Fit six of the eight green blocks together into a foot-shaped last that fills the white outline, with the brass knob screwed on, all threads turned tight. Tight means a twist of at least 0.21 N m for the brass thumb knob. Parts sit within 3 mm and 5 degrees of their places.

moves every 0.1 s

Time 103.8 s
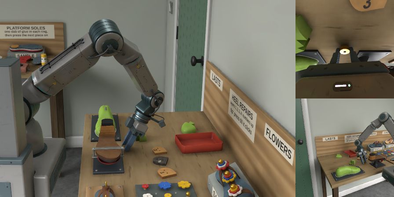C518 R477665618454588488525499403030e464549580

R500488500
R500474501
R499459502500499500500
R497452506500497500500
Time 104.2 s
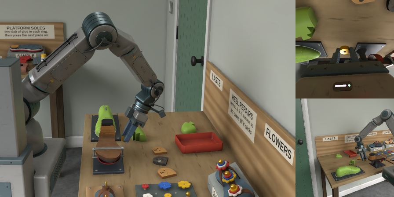C518 R476652618455588487526500404030e459543579

R493454518500492500500
R488463530500487501500
R484476541500483501500e496498522
R481487546500480501500e502504527
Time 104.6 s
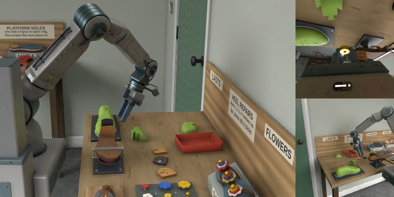C518 R471638632458588478546500411030e452537585

R480493549500479500500e505508532
R481496551501479500500
R481497551501478500500
R481497550500478500500
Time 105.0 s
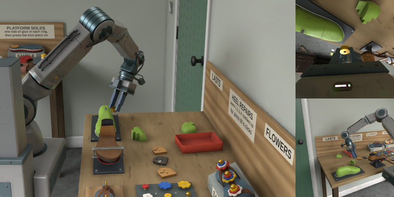C518 R463636654467588466572500430030e454542600

R480497551500479500500
R480497550501479501500
R482498547501480501500
R484502543500482500500
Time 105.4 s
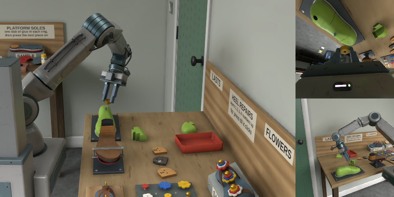C518 R455635675478588458590501455030e453549618

R489510530500487500500
R494516516501493500500
R498512505501497500500
R499505501
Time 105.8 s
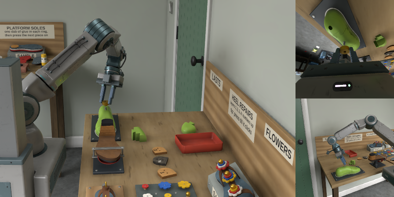C518 R452640681482588456594501465030e452555627

hold
hold
R501500500
hold
hold
